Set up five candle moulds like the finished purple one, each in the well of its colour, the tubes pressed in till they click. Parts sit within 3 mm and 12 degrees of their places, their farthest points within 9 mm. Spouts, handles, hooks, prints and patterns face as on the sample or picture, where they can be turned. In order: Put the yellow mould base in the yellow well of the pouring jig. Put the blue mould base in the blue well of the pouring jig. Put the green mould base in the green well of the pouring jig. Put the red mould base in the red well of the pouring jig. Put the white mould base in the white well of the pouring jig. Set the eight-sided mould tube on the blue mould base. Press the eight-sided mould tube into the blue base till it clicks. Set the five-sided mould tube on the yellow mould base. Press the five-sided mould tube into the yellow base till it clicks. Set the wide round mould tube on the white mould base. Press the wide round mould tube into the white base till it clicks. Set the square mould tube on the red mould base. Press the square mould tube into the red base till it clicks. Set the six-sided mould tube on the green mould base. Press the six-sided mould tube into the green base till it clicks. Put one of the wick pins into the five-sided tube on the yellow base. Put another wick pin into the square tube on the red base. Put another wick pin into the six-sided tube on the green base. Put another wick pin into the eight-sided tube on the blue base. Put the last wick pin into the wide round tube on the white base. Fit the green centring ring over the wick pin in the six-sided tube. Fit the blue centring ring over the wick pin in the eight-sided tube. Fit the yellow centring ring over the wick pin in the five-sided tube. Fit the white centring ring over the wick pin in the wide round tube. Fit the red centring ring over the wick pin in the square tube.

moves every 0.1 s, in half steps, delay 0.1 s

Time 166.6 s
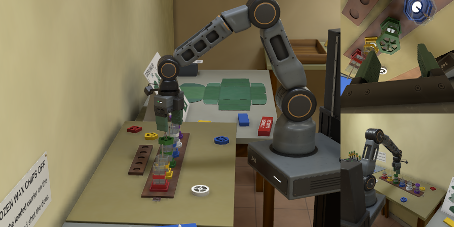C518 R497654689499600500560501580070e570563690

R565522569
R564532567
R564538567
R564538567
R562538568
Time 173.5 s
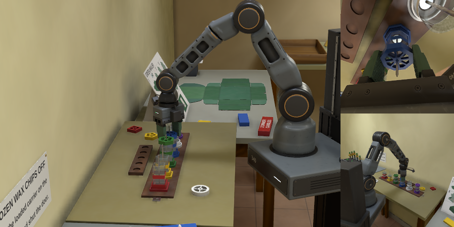C518 R495671706500600499579501561052e561568696

hold
hold
hold
hold
R500488500
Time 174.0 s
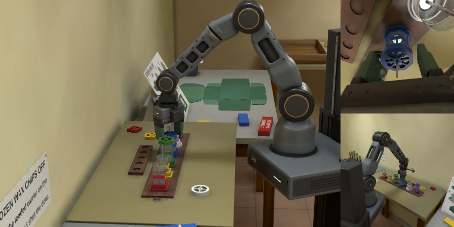C518 R495671706500600499579501561069e561568696

R500468500
R499450505
R493438516
R486440539500502500500
R475454567500504500500
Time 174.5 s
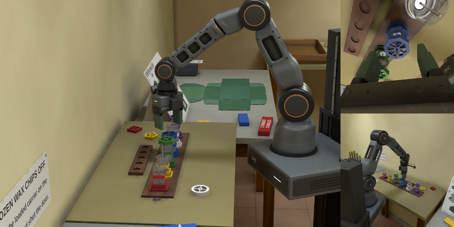C518 R494659709500600499579501561069e566566696

R468476587500504500500
R463498594
R463508594500502500500
R463514594500504500500
R466522595
